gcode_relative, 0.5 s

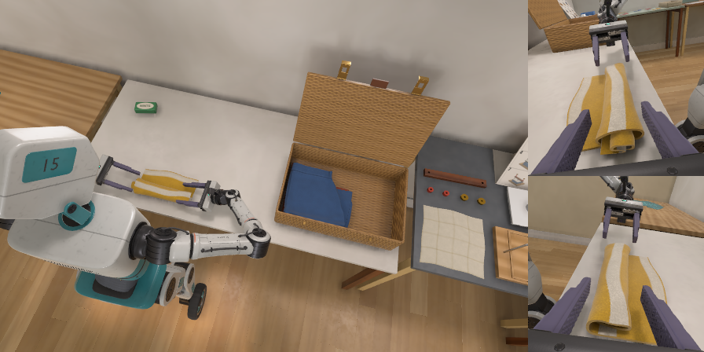R 361 -128 65, 3 94 -34, 100 -3 0, 75. L 368 108 65, -3 -94 -34, -100 3 0, 75. Base. Camera -125 -568 1412, 43 7 -90, 21 -98 3

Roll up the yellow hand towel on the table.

T1 G91 G1 X-0.2 Y12.3 Z-10.8 A0.7 B0.0 C0.2 S80.0
T2 G91 G1 X-0.2 Y-13.2 Z-11.1 A-0.9 B0.0 C-0.1 S80.2
